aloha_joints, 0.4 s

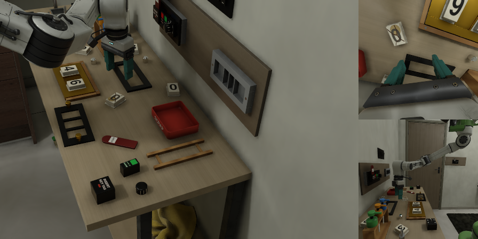R joints 5 61 -94 86 61 -83 37, 798 326 887, 2 2 -100, -72 69 0, 70. Torso joints 538. Base. Camera 835 -818 1590, 11 78 -62, 99 -10 5
[0.085, 1.072, -1.636, 1.492, 1.058, -1.454, 0.647, 0.74, 0.538, 0.000, 0.000, 0.000]

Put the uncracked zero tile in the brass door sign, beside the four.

[0.139, 1.012, -1.609, 1.458, 0.886, -1.360, 0.853, 0.74, 0.538, 0.000, 0.000, 0.000]
